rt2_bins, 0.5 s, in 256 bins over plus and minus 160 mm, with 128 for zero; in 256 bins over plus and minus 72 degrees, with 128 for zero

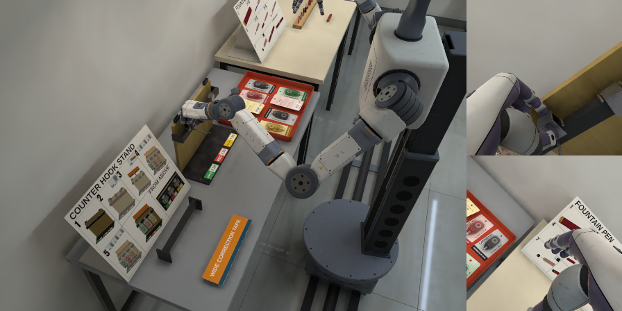R 347 -519 358, 0 0 -100, 100 0 0, 96, tips 15 -12 123, 21 106 124, 4 106 125, -13 107 122, -28 104 102. L 711 139 234, 39 -9 -91, -89 19 -40, 9, tips 15 -29 124, 16 -60 125, 6 -45 63, -10 -42 56, -22 -42 51. Base. Camera 343 1162 1182, 14 -68 -72, -98 -19 0

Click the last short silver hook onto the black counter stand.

0 128 128 128 128 128 128 0 128 128 128 128 128 128 128 128 128 128 128 128 128 128 128 126 128 114 128 128 128 255 128 128 128 127 127 129 128 128 128 128 127 127 128 127 127 128 128 128
